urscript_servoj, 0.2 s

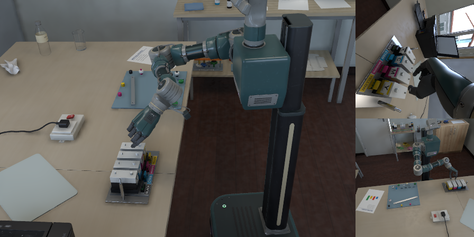R joints 76 16 -86 116 31 -76 20, 490 142 885, 55 -20 -81, 35 94 1, 18, tips 14 24 124, 15 70 126, 6 44 74, -10 40 66, -22 40 59. Torso joints 603. Base. Camera 335 1285 1768, 0 -82 -57, -100 3 -5
servoj([1.3185, 0.2775, -1.4963, 2.0174, 0.5439, -1.3350, 0.3430])
rq_move(208)
set_thumb([0.014, 0.024, 0.124])
set_index([0.015, 0.070, 0.126])
set_middle([0.006, 0.044, 0.074])
set_ring([-0.010, 0.040, 0.066])
set_little([-0.022, 0.040, 0.059])
set_torso([0.603])
set_base([0.000, 0.000, 0.0000])

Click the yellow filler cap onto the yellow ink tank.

servoj([1.3083, 0.4390, -1.4432, 2.0863, 0.6154, -1.3470, 0.3598])
rq_move(209)
set_thumb([0.015, 0.024, 0.124])
set_index([0.015, 0.069, 0.126])
set_middle([0.006, 0.043, 0.075])
set_base([0.000, 0.000, 0.0005])
